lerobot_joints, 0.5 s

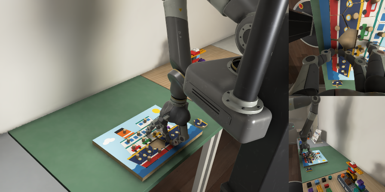R joints -8 63 7 142 23 -30 -13, 281 71 46, 0 0 -100, 95 32 0, 7, tips 0 -18 176, 30 98 176, 0 13 178, -30 95 176. Torso joints 948. Base. Camera -436 630 782, 74 -43 -52, -45 -89 9
{"j1.pos": -8.4, "j2.pos": 63.3, "j3.pos": 7.1, "j4.pos": 142.3, "j5.pos": 22.6, "j6.pos": -30.4, "j7.pos": -12.8, "grip.pos": 5, "thumb_x.pos": 0.0, "thumb_y.pos": -18.0, "thumb_z.pos": 175.5, "index_x.pos": 30.3, "index_y.pos": 97.6, "index_z.pos": 175.5, "middle_x.pos": 0.0, "middle_y.pos": 12.7, "middle_z.pos": 177.8, "ring_x.pos": -30.3, "ring_y.pos": 94.7, "ring_z.pos": 176.0, "t1.pos": 948.0, "forward.pos": 0.0, "left.pos": 0.0, "turn_left.pos": 0.0}

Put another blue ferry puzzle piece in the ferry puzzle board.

{"j1.pos": -8.5, "j2.pos": 62.9, "j3.pos": 7.1, "j4.pos": 142.5, "j5.pos": 22.6, "j6.pos": -30.1, "j7.pos": -12.8, "grip.pos": 17, "thumb_x.pos": 0.0, "thumb_y.pos": -28.1, "thumb_z.pos": 175.5, "index_x.pos": 30.3, "index_y.pos": 105.7, "index_z.pos": 171.5, "middle_x.pos": 0.0, "middle_y.pos": 24.5, "middle_z.pos": 178.2, "ring_x.pos": -30.3, "ring_y.pos": 103.7, "ring_z.pos": 172.0, "t1.pos": 948.1, "forward.pos": -0.1, "left.pos": 0.0, "turn_left.pos": 0.0}
